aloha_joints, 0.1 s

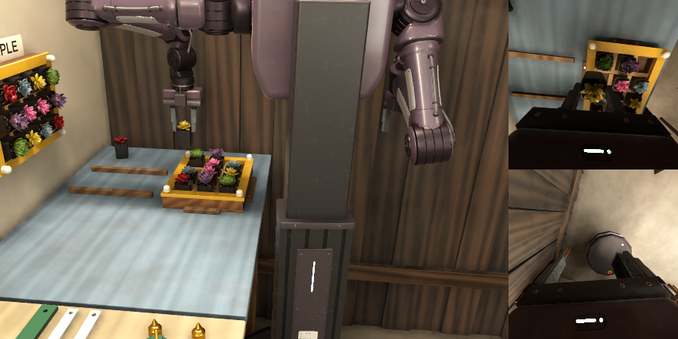R joints -29 6 10 140 24 -114 41, 276 -303 973, 0 0 -100, -93 -36 0, 110. L joints 93 88 -111 129 -75 -12 -55, 310 341 972, 1 0 -100, -9 -100 0, 46. Torso joints 833. Base. Camera -1025 164 1411, 92 -3 -40, -2 -100 2
[1.623, 1.529, -1.941, 2.254, -1.316, -0.204, -0.961, 0.42, -0.509, 0.100, 0.169, 2.448, 0.420, -1.985, 0.712, 1.00, 0.833, 0.000, 0.000, 0.000]

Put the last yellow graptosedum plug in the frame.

[1.560, 1.512, -1.972, 2.318, -1.266, -0.277, -0.911, 0.39, -0.506, 0.101, 0.168, 2.446, 0.419, -1.986, 0.714, 1.00, 0.833, 0.000, 0.000, 0.000]
